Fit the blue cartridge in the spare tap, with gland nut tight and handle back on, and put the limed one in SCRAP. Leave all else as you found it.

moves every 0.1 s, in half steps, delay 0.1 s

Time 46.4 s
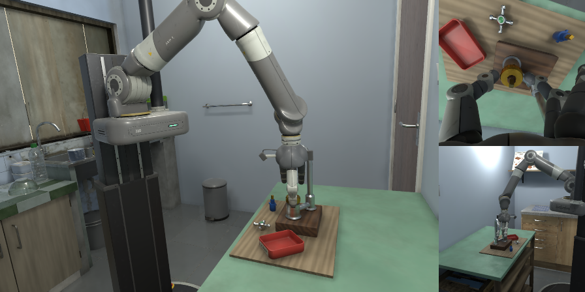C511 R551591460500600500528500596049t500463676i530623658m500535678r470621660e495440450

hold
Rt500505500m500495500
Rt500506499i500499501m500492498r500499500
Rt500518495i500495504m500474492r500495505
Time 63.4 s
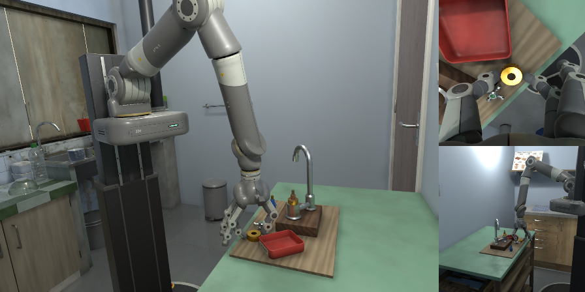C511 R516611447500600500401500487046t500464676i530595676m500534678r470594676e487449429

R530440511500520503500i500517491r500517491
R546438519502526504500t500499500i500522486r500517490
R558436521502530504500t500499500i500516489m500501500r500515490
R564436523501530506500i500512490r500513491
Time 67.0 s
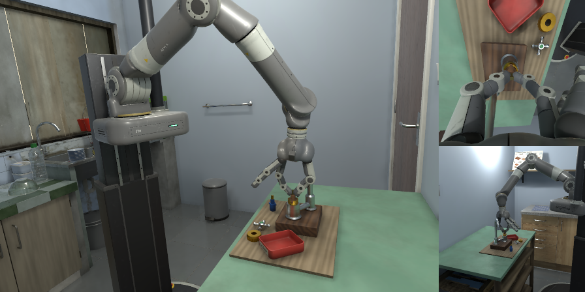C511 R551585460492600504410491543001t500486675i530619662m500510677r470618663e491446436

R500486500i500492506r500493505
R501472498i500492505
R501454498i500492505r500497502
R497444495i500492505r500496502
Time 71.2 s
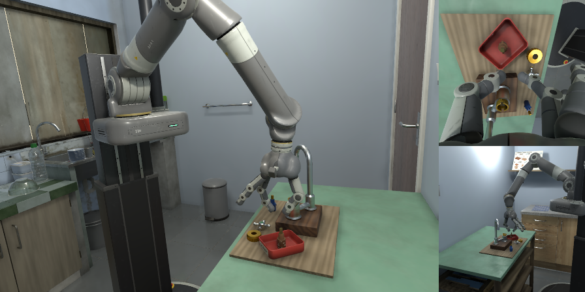C511 R535590444493600504414492550023t500476676i530617663m500522678r470618663e481443426

R511490604502516501500i500506495
R514496604502516501500r500501499
R511500604502516501500r500505496
R510504603502516501500r500505496
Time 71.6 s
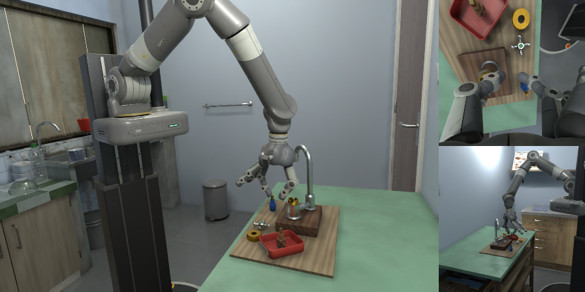C511 R538588467493600506421491561024t500476676i530624657m500522678r470621660e488440438

R511508598502514501500r500502498
R509516587500512500500
R508522570500512500500r500501499
R505526548502508501500
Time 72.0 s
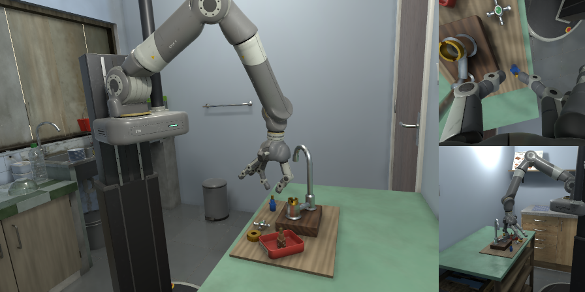C511 R540591488493600506428490569024t500476676i530624657m500522678r470623659e496442450

R501528527502506501500
R501518511
hold
hold
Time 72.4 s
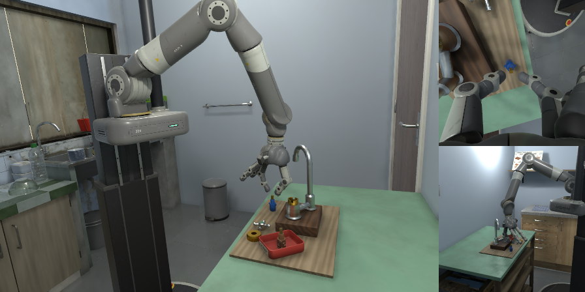C511 R540596494492599507431489572024t500476676i530624657m500523678r470624658e501446455

hold
hold
R498504499501498498500
R498508499
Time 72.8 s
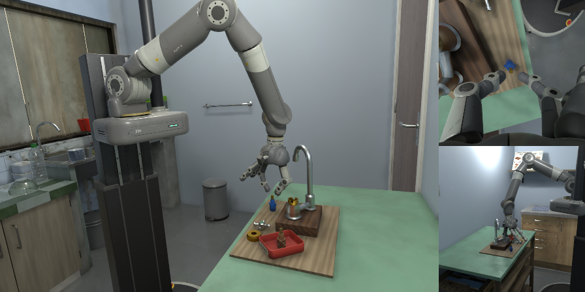C511 R540596494492599507431489571024t500476676i530624657m500523678r470624658e501446455

R498510499
R501510498
R500510500
R498510499
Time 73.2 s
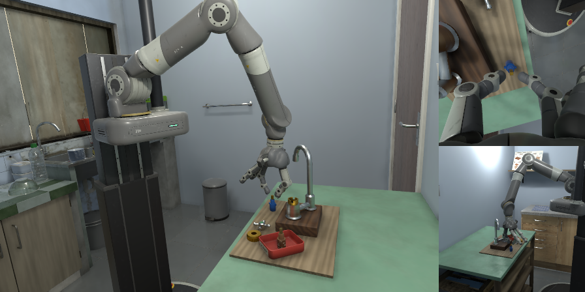C511 R540598494493599508430489571024t500476676i530624657m500523678r470624658e501447454

R498510499
R500510500
R500510500
R500508500
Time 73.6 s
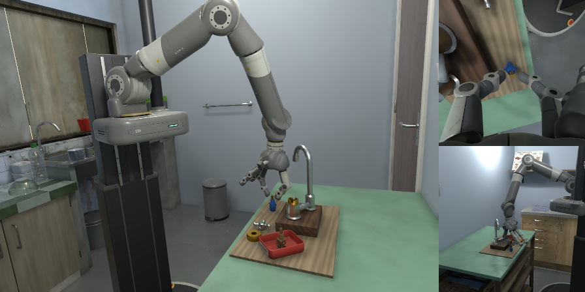C511 R540601493493599508430489571024t500476676i530624657m500523678r470624658e502449455

R500508500
R500508500
R500506500
hold
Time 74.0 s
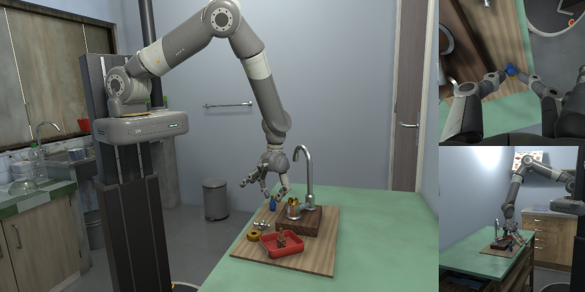C511 R540602493493599508430489571024t500476676i530624657m500523678r470624658e503450455

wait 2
Rt500505500m500494500r500501499
hold
Rt500505500m500494500
Rt500505500m500494500
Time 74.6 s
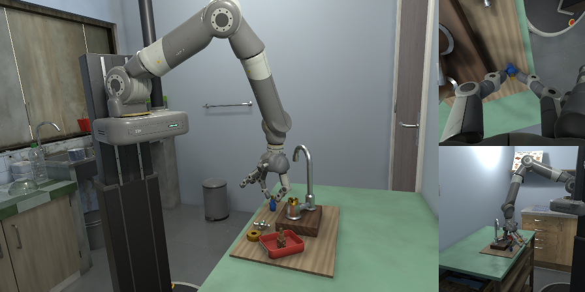C511 R540603493493599508430489571017t500479676i530624657m500519678r470623659e503451455

Rt500505500m500494500
Rt500505500m500494500
Rt500505500m500494499
Rt500502499m500496498
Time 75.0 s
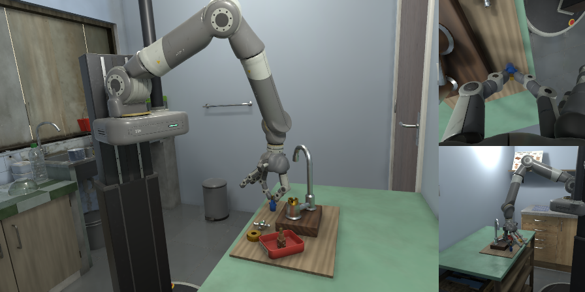C511 R540603493493599508430489571006t500484676i530624657m500513679r470623659e503451455

Rt500504498i500496504m500491496r500499500
Rt500507496i500493506m500486493r500495504
R500498500501504498500i500493506r500492506
R500492500501510498500t500508497i500492506r500493505
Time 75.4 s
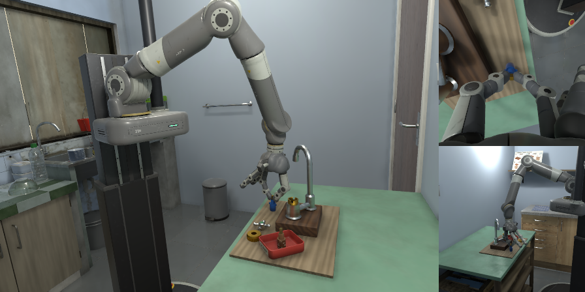C511 R540603493493599508430489571004t500484676i530621660m500511678r470618663e503451455

R500490500500520500500i500492506m500487495r500496503
R500494500500532500500i500492506r500499500
R498502499500530500500i500492505r500501499
R498508499500520500500i500492505r500501499
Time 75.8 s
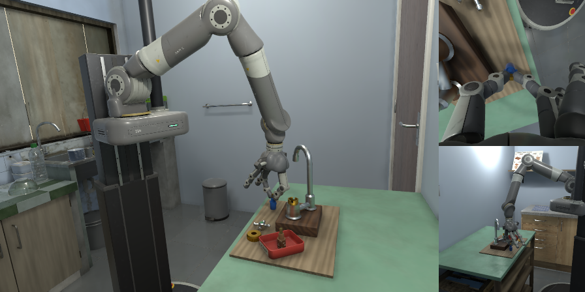C511 R540601494495599509443490581003t500485675i530612667m500511678r470607671e503448456

R499508502500510500500i500493504
Ri500493504
hold
R501500498500500500500
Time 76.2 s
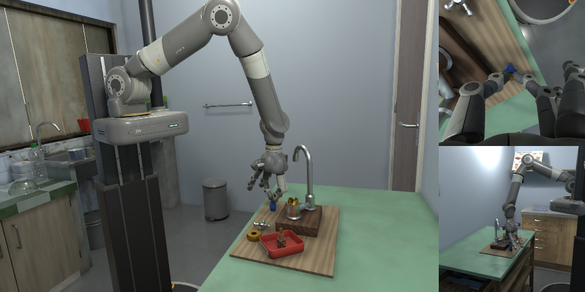C511 R540603494496599509451490586003t500484676i530603673m500511678r470603673e503449457

Ri500497501
R500500500t500504498i500499500m500493497r500502499
Rt500499500i500502499m500499500r500501500
Rt500498500m500501500
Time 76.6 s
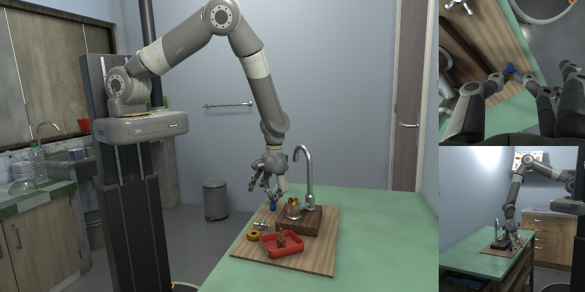C511 R540603494495599509451490586003t500484676i530598675m500511678r470603673e503449457

Rt500497500m500503500
R498488499t500496500m500504500r500499501
R498470499t500492500i500506496m500510500r500506496
R500466500500490500500t500494500i500514491r500513491
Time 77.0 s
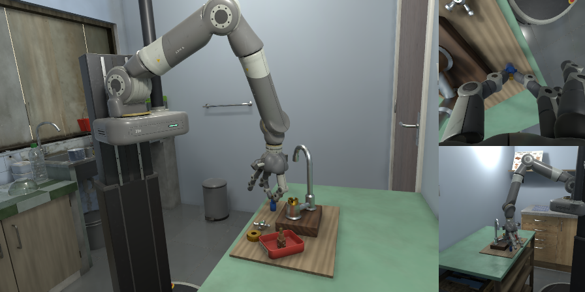C511 R540602493495599509451490586009t500481676i530601674m500514678r470604673e503448457

R500476500500468500500i500516489r500515489
R500488500500450500500i500515490r500514489
R502492501500438500500i500510492r500509492
R502494501499432502500i500507495r500506495
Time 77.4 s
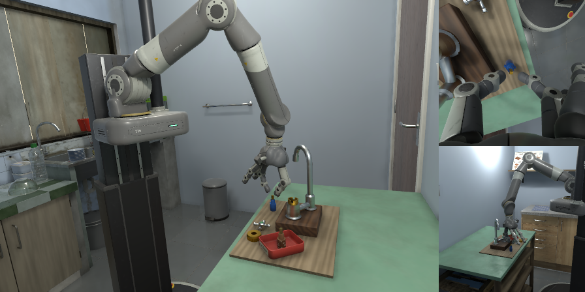C511 R540596493494599508433490573023t500476676i530617663m500522678r470618663e500445454

R500494503499430502500
R500494503500430500500i500502498
R500496503500430500500i500501499
R500498503500432500500
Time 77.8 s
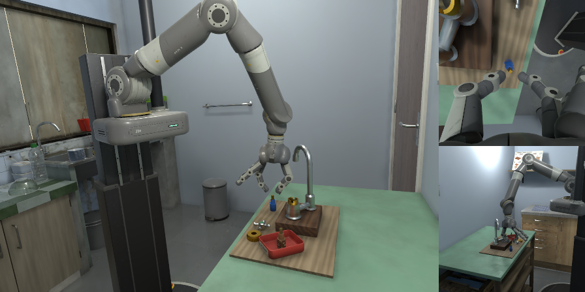C511 R540595494490599503405490528024t500475676i530624658m500523678r470624657e501448452

R500502503498434499500
R500504503498438499500r500500499
R499504502500446500500
R500502500500456500500r500502498
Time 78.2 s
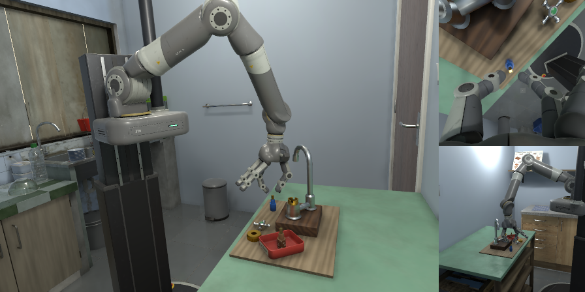C511 R540595494490599498403490477024t500475676i530624657m500523678r470624658e502449453

R500502500500468500500r500503497
R500502500500480500500r500503497
Rr500505496
hold
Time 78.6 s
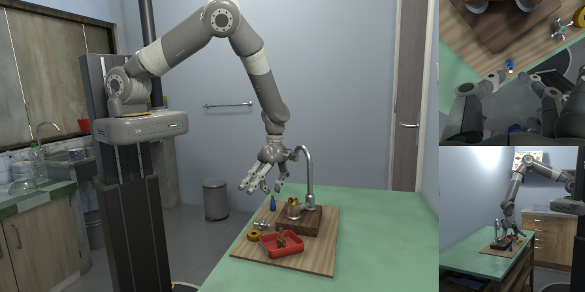C511 R540596494491599495413490452024t500475676i530624657m500523678r470621661e503450454

Rr500505496
R499500502500500500500
Rr500501499
R500500500m500498499
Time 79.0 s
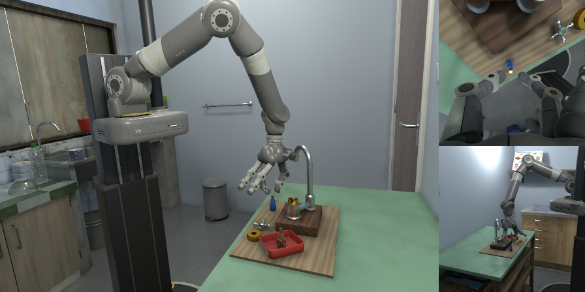C511 R540596494491599495413490452024t500475676i530624657m500523678r470625657e503450454

R500500500500494500500t500501500m500499500e500510487
R497506503499488502500e500538456
R499506502499488502500e494574418
R504504498e493558435
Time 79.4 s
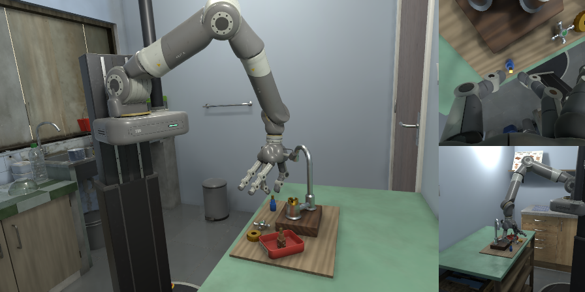C511 R540596495491599494416489447023t500476676i530624657m500522678r470625657e503454450

R504506498e499520482
R500512503e503504503
R500514503
R500510500
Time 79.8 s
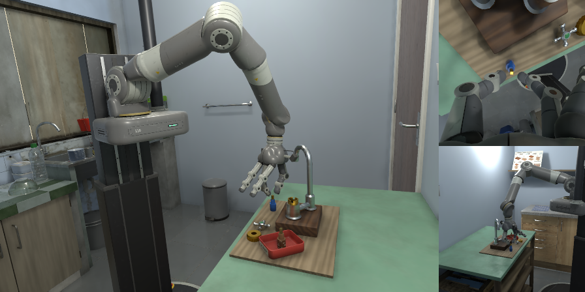C511 R541598495491599494417489445022t500476676i530624657m500522678r470625657e502462442

R498510499
R498510499
R500510500
R500512500
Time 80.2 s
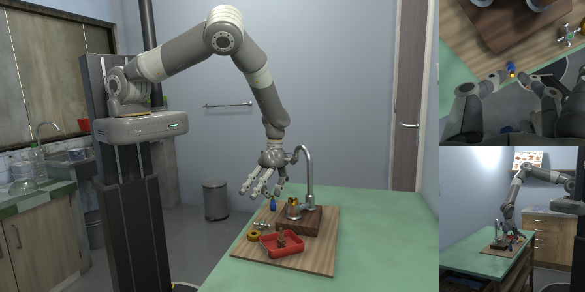C511 R541600495491599494417489445022t500476676i530624657m500522678r470625657e503463443

R500512500
R500506500
hold
hold
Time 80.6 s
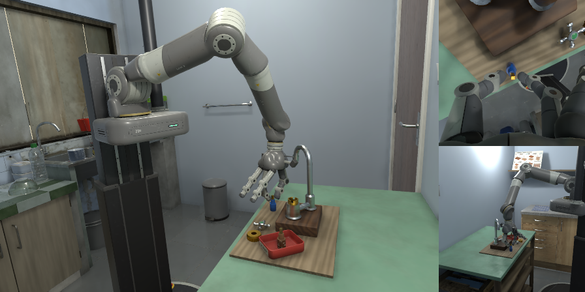C511 R541603495491599494417489445022t500476676i530624657m500522678r470625657e504465443

Rt500504500m500494500
hold
Rt500504500m500494499
Rt500504500m500494499
Rt500504500m500495500
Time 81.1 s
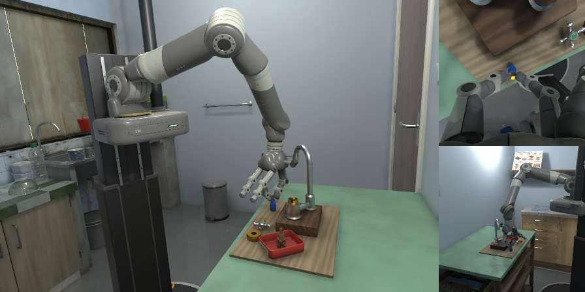C511 R541603495491599494417489445013t500480676i530624657m500516678r470625657e504465443

Rt500504500m500496500
Rt500504500m500496500
Rt500504498m500493497
Rt500517492i500495504m500473486r500496503
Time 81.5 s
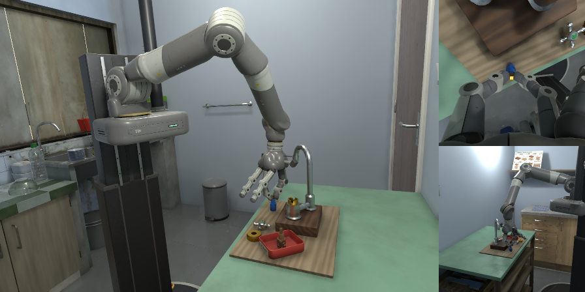C511 R541602495491599494417489445006t500483676i530624657m500512678r470625657e504465443

Rt500528484i500493506m500457471r500493506
R498492499t500533480i500492506m500452464r500493506
R498476496501506498500t500532481i500492506r500492506
R498462486501516498500i500492506m500452465r500492506
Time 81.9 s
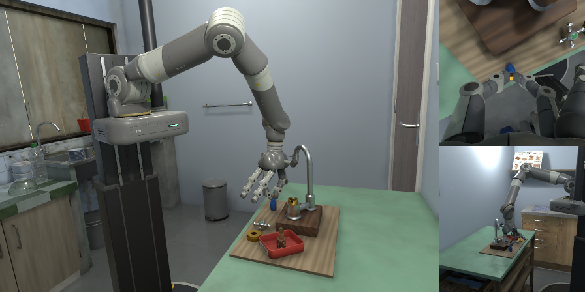C511 R541602494491599494417489445001t500486674i530618662m500510677r470619662e504464443

R495452471500530500500i500492505r500492506
R496444453500542500500i500492505r500492505
R499440438500550500500i500492505r500492505e451460453
R502440427502556501500i500492505r500493504
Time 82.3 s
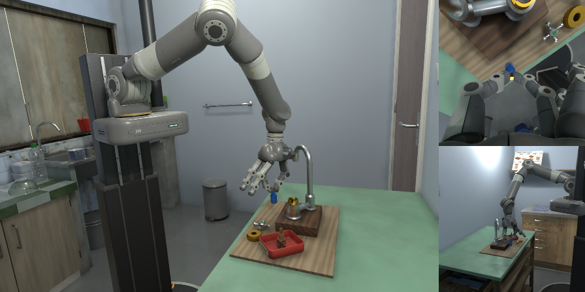C511 R540592488491600496407490465000t500486674i530608669m500510677r470609669e497456437

R512442425502558501500i500492505r500493504
R522446428500556500500i500492504r500494503
R532452431499554502500
R537464438499548502500m500452464r500496502
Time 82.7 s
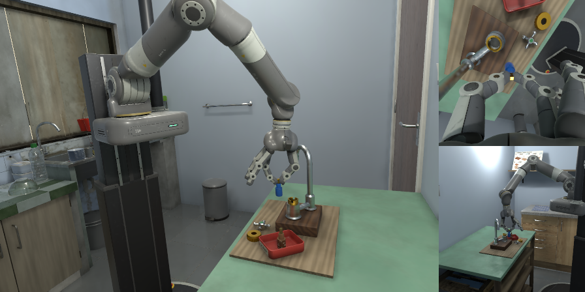C511 R543578472491600501401491508000t500486674i530599675m500510677r470601674e486448428

R537478448500540500500
R527496463500530500500e497514487
R514514483500518500500
R505518497
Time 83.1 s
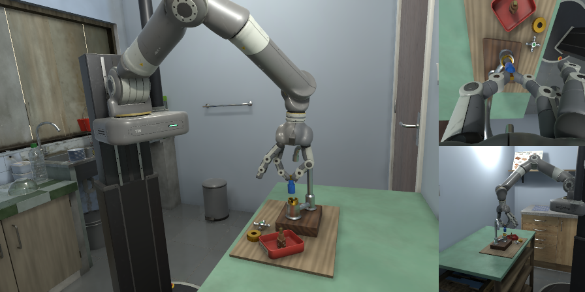C511 R550573461490599504408490539000t500486674i530596676m500510677r470597676e483448425

R502510501
R500502500
hold
hold
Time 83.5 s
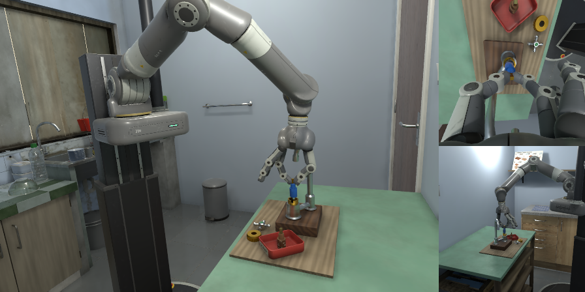C511 R551576460491599504410490541000t500486674i530596676m500510677r470597676e484450425

R500502500500502500500
R497506500500502503500
R497508500500502503500
R500508500
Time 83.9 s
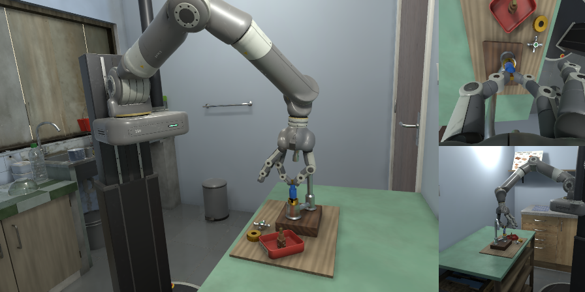C511 R551577460490599504410489542000t500486674i530596676m500510677r470597676e484450425

R500510500
R499510502
R499510502
R500510500
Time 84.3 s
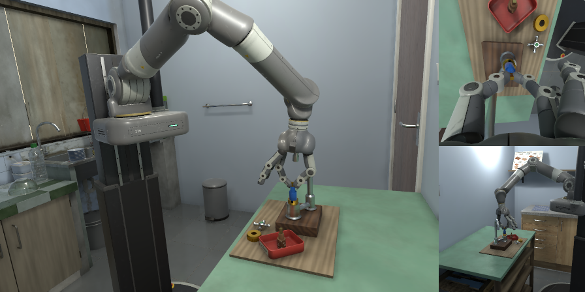C511 R551579460490599505410489543000t500486674i530596676m500510677r470597676e485452425

R498508499
hold
hold
hold
